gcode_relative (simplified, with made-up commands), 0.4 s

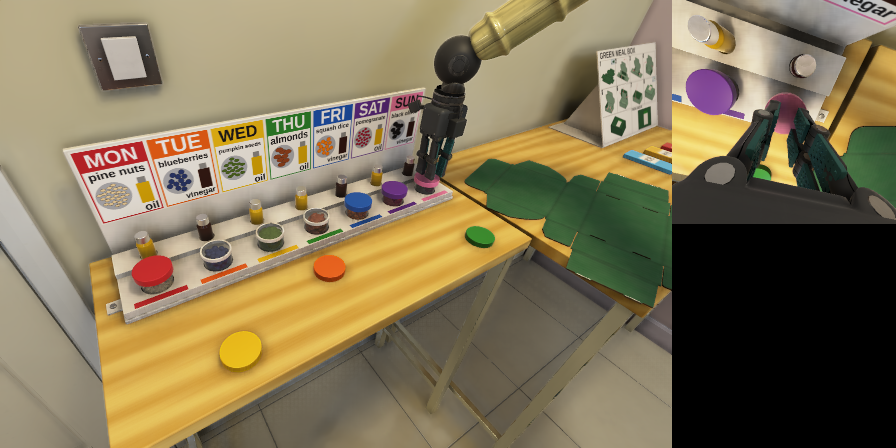R 695 -389 944, 0 1 -100, -25 -97 0, 22. Base. Camera 389 299 1328, 51 -60 -62, -73 -68 5

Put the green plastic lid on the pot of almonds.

G91 G1 X-69.6 Y21.9 Z-2.2 A0.0 B-0.1 C0.0 S75.4
